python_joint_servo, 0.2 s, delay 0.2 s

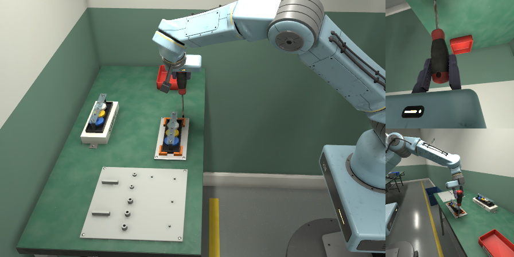R joints -5 46 -34 77 -21 62 58, 645 -232 169, 0 -48 -88, 100 0 0, 32. Torso joints 439. Base. Camera 555 698 741, 3 -76 -65, -100 -4 0
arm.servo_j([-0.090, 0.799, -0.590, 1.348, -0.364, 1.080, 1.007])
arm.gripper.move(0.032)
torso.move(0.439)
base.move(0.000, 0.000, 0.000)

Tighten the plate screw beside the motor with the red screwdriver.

arm.servo_j([0.120, 0.786, -0.403, 1.228, -0.220, 1.305, 0.741])
arm.gripper.move(0.002)
